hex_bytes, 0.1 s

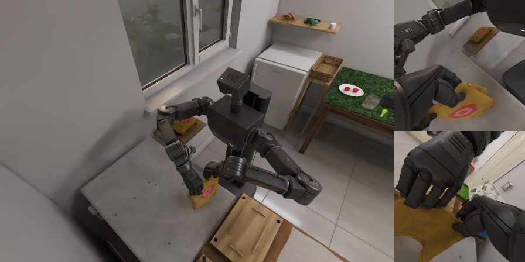R -20 763 386, 6 100 -7, 62 -9 -78, 4, tips 13 33 103, 18 49 105, 3 49 105, -11 45 103, -23 46 92. L 54 763 452, 0 100 0, 73 1 -68, 5, tips 12 -33 102, 18 -50 105, 3 -51 104, -11 -47 103, -23 -48 92. Base. Camera 1843, -2 72 69, 100 3 0

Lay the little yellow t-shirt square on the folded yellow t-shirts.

800800800800800800FFF800800800800800800800800800800800800800800800800800800800800800FFF8008008008008008008008008008008008008008008007E8817776
